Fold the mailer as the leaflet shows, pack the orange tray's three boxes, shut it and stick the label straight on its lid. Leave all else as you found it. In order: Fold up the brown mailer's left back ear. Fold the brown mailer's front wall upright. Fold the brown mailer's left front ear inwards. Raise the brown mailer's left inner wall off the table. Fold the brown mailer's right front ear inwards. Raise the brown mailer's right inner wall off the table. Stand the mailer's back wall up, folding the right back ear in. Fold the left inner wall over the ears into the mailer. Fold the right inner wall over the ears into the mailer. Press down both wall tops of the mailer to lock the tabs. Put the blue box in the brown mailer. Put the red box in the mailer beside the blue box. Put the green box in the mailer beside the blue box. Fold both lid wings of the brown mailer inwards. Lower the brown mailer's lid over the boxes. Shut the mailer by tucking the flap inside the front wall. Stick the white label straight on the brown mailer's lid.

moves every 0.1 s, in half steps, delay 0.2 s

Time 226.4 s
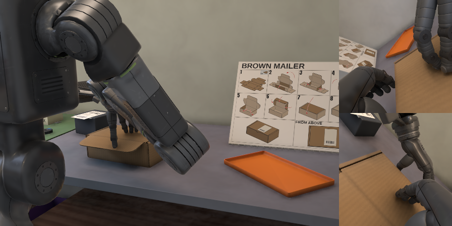C513 R459586550504599513526487596096t513489622i521604625m504606625r487607622l472604602e503569468 L477594583529594480415534540080t515501624i521406625m504406625r487405622l473407608e385552558

R494520490528502492500t506502501 Lt500499500
R492520488530500493500t508502501
R493522486533500491500t509501501
R493524484533502491500t509500501
R493526484535502490500t508500500
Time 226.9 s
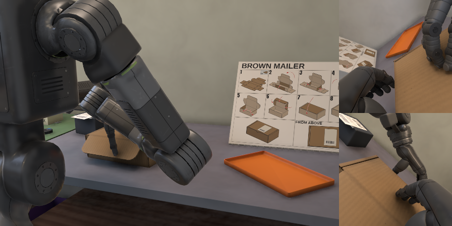C513 R458589549510594534525465590096t512491623i521605625m504607625r487607622l472604602e503572459 L477594583529594480415534540079t515500624i521406625m504406625r487405622l473407608e385552558

R493528484535500490500i501501500
R498526491530500493500m499497500e497504460
R503522503522500495500t506501500m499496500
R508512512517500496500m499494501r500499500
R511504515518502494500t505500500
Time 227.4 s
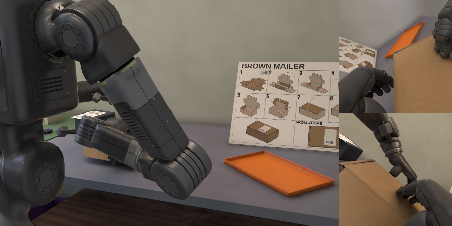C513 R457592547516580558522440577096t516492623i522608623m505610624r487608622l472604602e502574447 L477594583529594481415534540079t515500624i521406625m504406625r487405622l473407608e385552558

R514490520i499498501m499494501 Lt501501500
R518478529502502500500t501501501
R520466537491502504500t500502501m500501500
R518456537482502506500t498505501m500503500 Lt506499501
R514454530478500505500t497508502 L501498496500500500500t507498501
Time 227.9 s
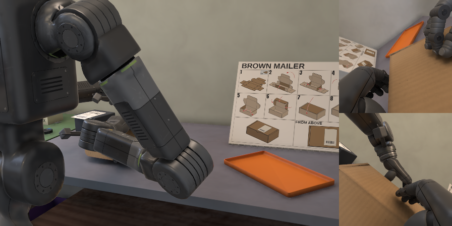C513 R460589551517577562521436574096t520485622i521605625m503603625r487607622l472604602e503574447 L477595584529594481415534540081t510502624i521406625m504406625r487405622l473407608e385552558

R509460523478500505500t497507502e512482554 L499496494t508497501
R508464518480500506500t496507502 Li501500500
R507466516480500506500 Lt508496501
R508476518478500505500t496507501 Lt508496501
R511490523476500507500
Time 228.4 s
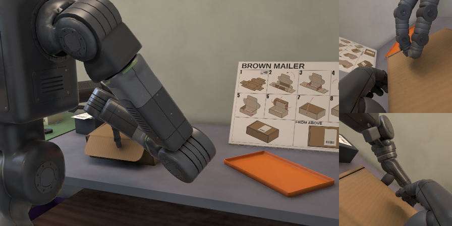C513 R462581556513588546524452584096t517485622i521604625m503606625r487607622l472604602e505570458 L477595584529594481415534541082t513503624i520405625m504406625r487405622l473407608e385552558

R513500525474500506500 Lt506496501
R513500525476500507500
R510500519483500504500t498503501
R504500509491500502500 Lt505497500
Rt500501501 Lt498500499
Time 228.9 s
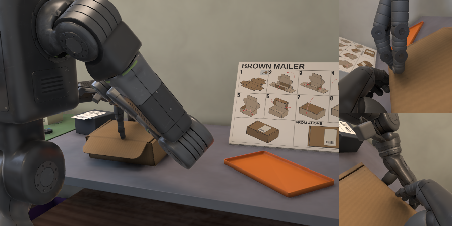C513 R465580562507596526527473593096t514491623i521604625m503606625r487607622l472604602e505566471 L477595584529594480415534540078t519499625i521406625m504406625r487405622l473406608e385552558

Rt500501500 Lt496502499
Rt501502500 Lt496502500
hold
Rt501501500
R498496498
R499496496
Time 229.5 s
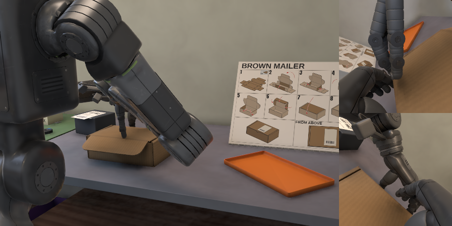C513 R465580562507597525527474593096t515491623i521604625m503606625r487607622l472604602e505566471 L477595583528594480415534540079t515500625i521406625m504406625r487405622l473406607e385552558

Rt501501501
Rt500498501
Rt500497500
Rt500496499
Rt500496499
Rt500496499
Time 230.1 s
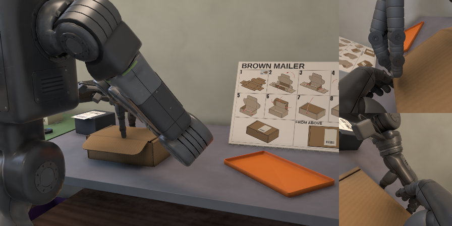C513 R465580562507597525527474593096t515491624i521604625m503606625r487607622l472604602e505566471 L477595583529594480415534540079t515500625i521406625m504406625r487405622l473406607e385552558

Rt500497499
hold
R499496496491496502500 L498498500500498500500
R500492490480492506500t500501501 L498498502500494500500
R495490476474490506500 L498498502500490500500
R487494460478490505500e513488507 L498498502500488500500
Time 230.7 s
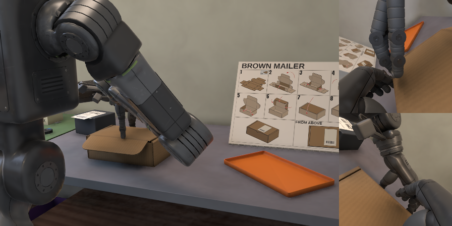C513 R465580561506597521525478594096t515486622i521604625m503606625r487607622l472604602e506565472 L477595584529594481415534539079t515500625i521406625m504406625r487405622l473406607e384552558

R476500443491492502500 L498498502500490500500
R467508427506496499500
R469516429519498496500
R479520448528500494500
R491522469534500493500
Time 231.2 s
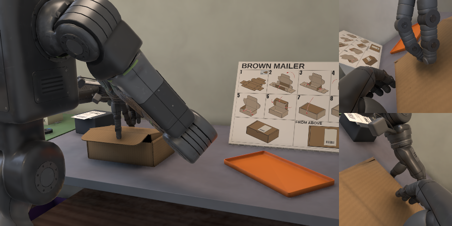C513 R461580551503599512520488597096t515487623i521604625m503606625r487607622l472604602e507565469 L477595584530594482412534533079t515500625i521406625m504406625r487405622l473406607e382554557

R494524480537500492500
R495524485539500492500
R495526487539500492500e499508432
R497526485539500492500
R497526485537500492500i500501500
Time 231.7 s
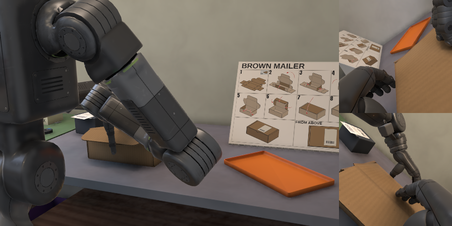C513 R458586543509590542518457588096t515487623i521604625m503606625r487607622l472604602e507571448 L477595584530594482412534533079t515500625i521406625m504406625r487405622l473406607e382554557

R495520487528500494500m501500500
R495510493m501499500
R498502498504500499500
Ri501498501m500498500
Rm500497501
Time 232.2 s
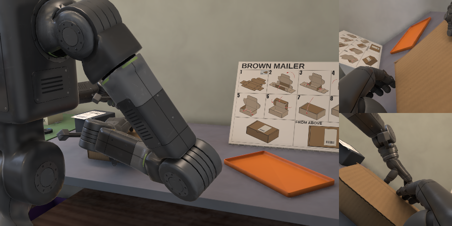C513 R458590541512578561516438577096t515487623i521607624m504608625r487607622l472604602e506572439 L477595584530594482412534533079t515500625i521406625m504406625r487405622l473406607e382554557

R500498500496500501500
R501490506483500502500i500497501
R503482515470500505500
R504478519463500508500m500498500
R504480519468500507500
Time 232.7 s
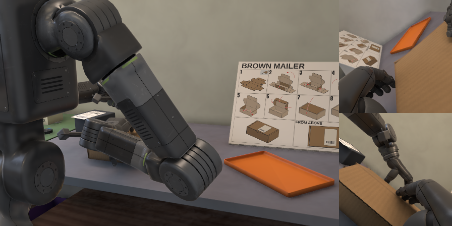C513 R458589542512582556516443580096t515487623i521605624m504606626r487607622l472604602e507571443 L477595584530594483412534533079t515500625i521406625m504406625r487405622l473406607e382554557

R504482517i500501500m500501500
R506484518500500500500e507494522
R511486517515500497500e508496500 Le497496505
R512488519524500495500t500502501e507498489
R515490526519500496500e503496495
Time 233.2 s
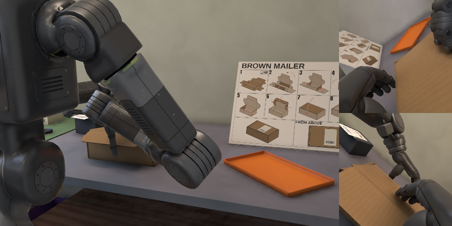C513 R459586546508591541518458589096t515486622i521605624m504606626r487607622l472604602e507570451 L477595584530594482412534533079t515500625i521406625m504406625r487405622l473406607e382554557

R517490533t500505502e505494513
R518486537498500500500t500507503e507490530
R516484537489500502500t500509503e507488541 Lt503500500
R513476534483502502500t500509503e507484551
R510472529481500504500t500509503 Lt504500500
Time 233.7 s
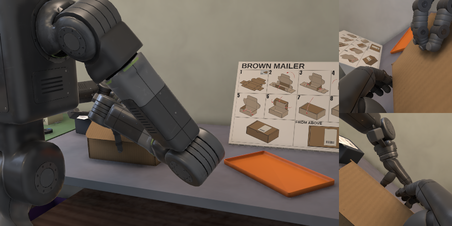C513 R463583553510586549517450585096t515483621i521604625m504606626r487607622l472604602e509568454 L476595585530594482412534533079t513501625i521406625m504406625r487405622l473406607e381553558

R508478527478500505500t500508503i500501500
R509490525476500505500t501507502
R509498525476500505500 Lt504501500
R507500522479500503500
R505500515487500503500 Lt504500500
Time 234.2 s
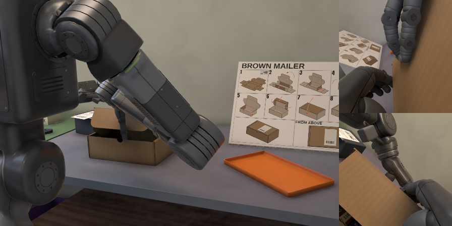C513 R465579558507593535519464591096t514488623i521606624m504606626r487607622l472604602e510565464 L477595585530594482412534533079t514501624i521406625m504406625r487405622l473406607e382553558

hold
Rt501504501 Lt504500500
hold
Rt502502501
Rt502500500i499498501
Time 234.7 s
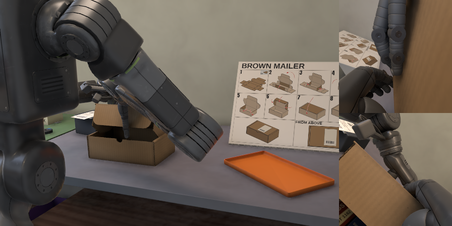C513 R466580561505597526519474595096t514489623i521607624m504606626r487607622l472604602e510563469 L477595585530594482412534534080t515501624i521406625m504406625r487405622l473406607e381553558

Rt501498499 Lt504499500
Rt501497499
Rt501498499
Rt500498499
hold
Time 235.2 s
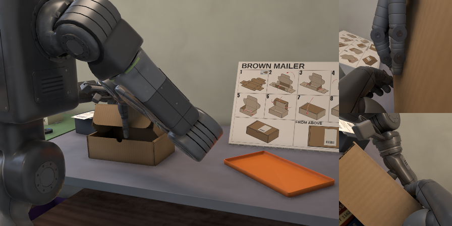C513 R466580561505596526519474595096t515485621i521605624m504606626r487607622l472604602e510563469 L477595585530594482412534534079t515501624i521406625m504406625r487405622l473406607e381553558

R498500500500498500500t500501500
R494498499504488499500t500502501 Lt504500501
R490496498511476498500i501501500
R486494497515468499500
R486494497514466501500 Lt503499500
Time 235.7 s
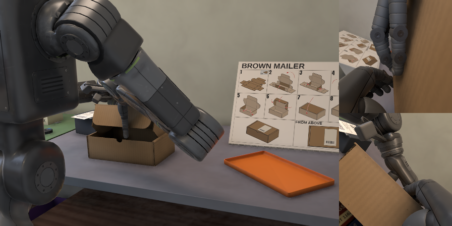C513 R466580561504596528514472595096t515481619i520605625m504606626r487607622l472604602e511563469 L477595585530594482412534534080t515501624i521406625m504406625r487405622l473406607e381553558

R488494497514466501500
R488494497514466501500
R486494497514468501500
R486498497512468501500e532470485
R487504495510468502500 Lt502499501
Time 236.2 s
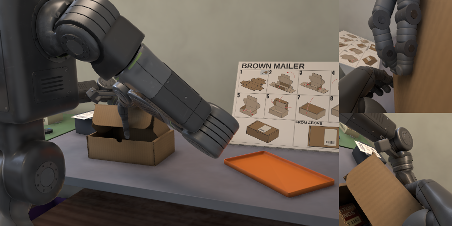C513 R462578561493592539486460590096t516482620i521606624m504606626r487607622l472604602e519558461 L477595585530594482412534534080t516501624i521406625m504406625r487405622l473406607e381553558

R485508493506468501500t499503501 Lt502498501
R486510497494476499500t497503501i502498501
R489508502483484492500i503497502 Lt500499500
R488510506476490490500i503495502 Lt498500499
R488514508472490488500t495503501i504493503 Lt498501499
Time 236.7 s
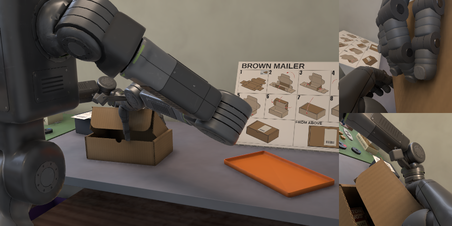C513 R460579561485591538467459585096t518481620i518610622m504606626r487607622l472604602e525550462 L477595584530594482412534533078t517500625i521407625m504406625r487405622l473406607e381553558

R486520507468488487500t494503501i504491504
R487516503469488485500t494504501i504492503 L497494503
R482512490465492484500i504493502 L491472523i501498500
R477516474461496481500 L482446545500498500500
R476524472461496481500t496502500 L465424547i500499500
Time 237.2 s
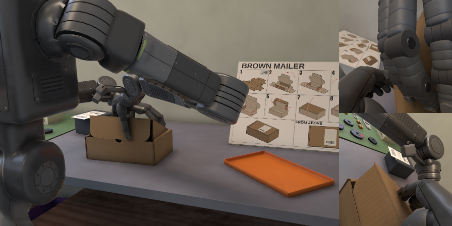C513 R458581561491598520459478589096t515482620i519608623m504606626r487607622l472604602e526544472 L477594585530594482412534533079t516501624i521406625m504406625r487405622l473406607e381553558

R486526478465496484500i506488505 L449416534500498500500i500501500
R513500478472496488500t497501500i506486505m501494501 L440410521
R532470475t499502501i506483506m502492502 L445416518
R534466479t502502502i505481506m501491502 L462444512
Rt502503502i501485504m500498500 L485474501500500500500
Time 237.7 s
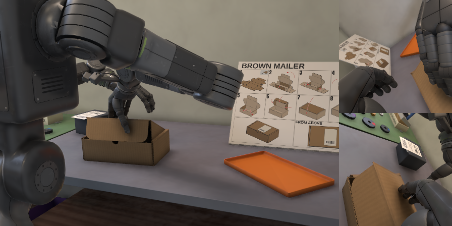C513 R458578557499600502457498590096t509486621i523612622m504609625r487607622l472604602e525538481 L467576593530594483412534532080t515501624i521406625m504406625r487405622l473406607e375548563

Rt504504502i501494501m500501500 L499496496
Rt503504502i498498501
Rm500502500
Rt502504501i497498500
hold
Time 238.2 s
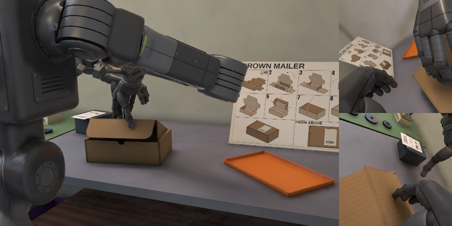C513 R461575555501600497457503590096t515486622i525598627m504606626r487607622l472604602e527534480 L464571594530594483412534532080t515501624i521406625m504406625r487405622l473406607e371546565

Rt501504501i498501499
Ri498505498
Rt501503502i498507498
R498488489502502500500i498509497
R494466474506506501500t499503501i499509497
R491456467514512503500t498501500i500507498
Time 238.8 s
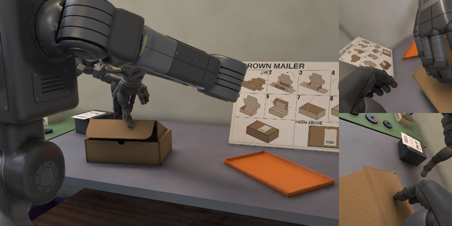C513 R461575555501600497457503590096t517488623i521596627m504606625r487607622l472604602e527534480 L464571594530594483412534532080t515501624i521406625m504406625r487405622l473406607e371546565

R493466476520518502500t498498500i501506498
R497482485526522504500e509516471 L507510487500492500500
R498490491528524504500 L523534472500478500500
R499490494528524504500 L532558460500472500500e480544473
R497490493528524504500t500499500 L534572460500474500500
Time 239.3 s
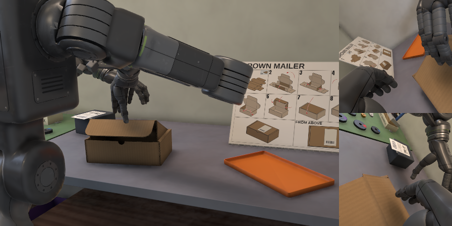C513 R460568551500600509467491594096t515489624i521603625m504606625r487607622l472604602e529535475 L464571594530594483411534531080t515501624i521406625m504406625r487405622l473406607e370547565

R497490493528524504500 L527578469500484498500
R497492493528524504500 L520584476500492498500
R497490495528524504500 L513570480
R497490495528524504500 L504542482
R497490495528524504500 L499514485
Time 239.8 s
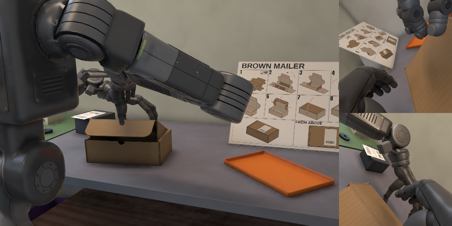C513 R460566550500594533487468594096t515488623i521603625m504607625r487607622l472604602e528544468 L472589586533594489407534515080t515501624i521406625m504406625r487405622l473406607e369557557

R497492493528524504500
R495492495524520503500
hold
hold
R500500498500500500500
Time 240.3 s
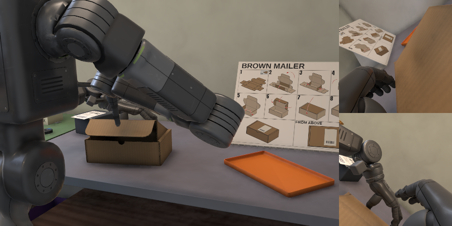C513 R460564550505585553507447585096t515488623i521603625m504607625r487607622l472604602e521555463 L472595584533594489407535515080t515501624i521406625m504406625r487405622l473406607e369559555

hold
hold
R499508496
R497522493
R498530491
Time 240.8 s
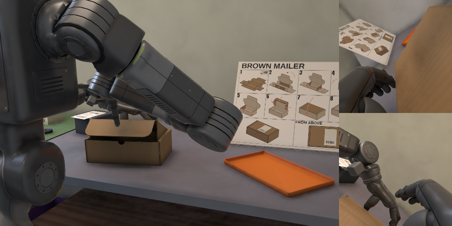C513 R460564550505584554509446583096t515488623i521603625m504607625r487607622l472604602e521556463 L472595584533594489407534515080t515501624i521406625m504406625r487405622l473406607e369559555

R498530491e500504484
R500526500
R504522511
R506514520
R505504524
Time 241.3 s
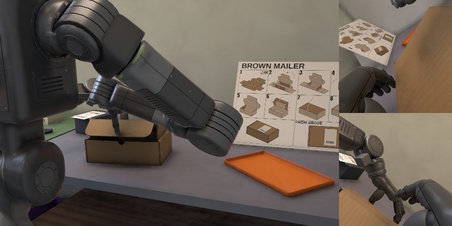C513 R459570549505584554508445583096t515488623i521603625m504607625r487607622l472604602e520557459 L472595584533594489407534515080t515501624i521406625m504406625r487405622l473406607e369559555

R504494526
R505486524
R503488515
Rt500505502
hold
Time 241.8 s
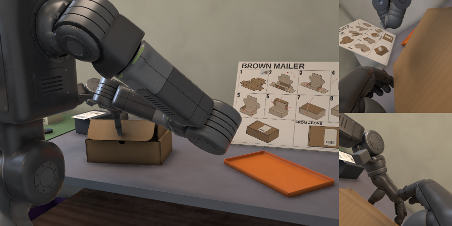C513 R461571555505584554508446584096t515484622i521603625m504607625r487607622l472604602e520557463 L472595584533594489407534515080t515501624i521406625m504406625r487405622l473406607e369559555

Rt500506502
R500498500t500507502 Lt501500501
hold
Rt500507502
hold
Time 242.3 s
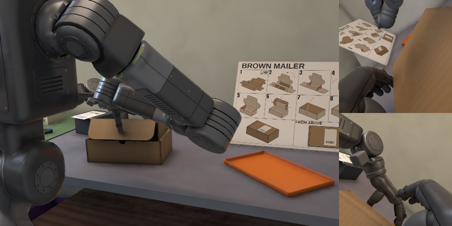C513 R461571555505584554508446584096t515486622i521603625m504607625r487607622l472604602e520557463 L472595584533594489407534515080t514501624i521406625m504406625r487405622l473406607e369559555

Lt501498500
hold
Lt502498500
Rt501506502
hold
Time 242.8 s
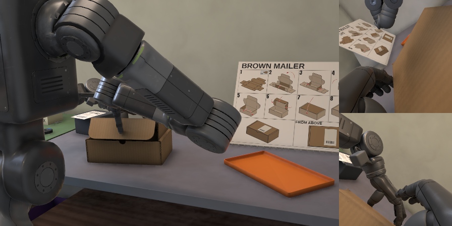C513 R461570555505584554508446584096t515487623i521603625m504607625r487607622l472604602e520557463 L472595584533594489407534515079t515500625i521406625m504406625r487405622l473406607e369559555

hold
hold
R493502466515498499500
R488508436527498498500e501522424
R488520436530498496500
R492528463525500498500t501500500
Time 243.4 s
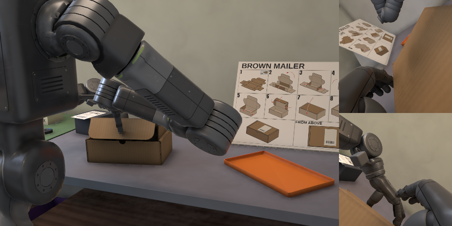C513 R460571550506580560508439579096t515492624i521603625m504607625r487607622l472604602e520559456 L472595584533594489407535515079t515500625i521406625m504406625r487405622l473406607e369559555

R497530493515500499500t500498499
R502520511506500499500t500497499 Lt501500500
R503494515t500496499
R501470513t500497499
R502454511
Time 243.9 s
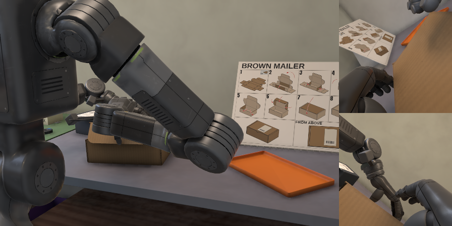C513 R460576548506572569507431572096t516491624i521603625m504607625r487607622l472604602e519562448 L472595584533594489407535515079t515500625i521406625m504406625r487405622l473406607e369559555

R502450511t499500500e510484527
R501466506
hold
hold
hold
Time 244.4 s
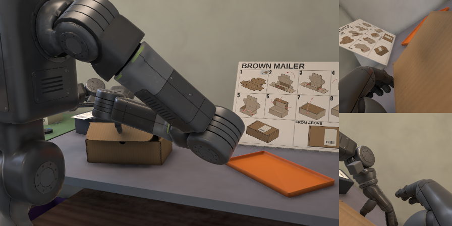C513 R460567550506572569507431572096t515488623i521603625m504607625r487607622l472604602e520559453 L472595584533594489407535515079t516500624i521406625m504406625r487405622l473406607e369559555

R493508470
R488522444500498500500
R488546446 Lt500501500
R494558472e494510464 Lt499500500
R501548504
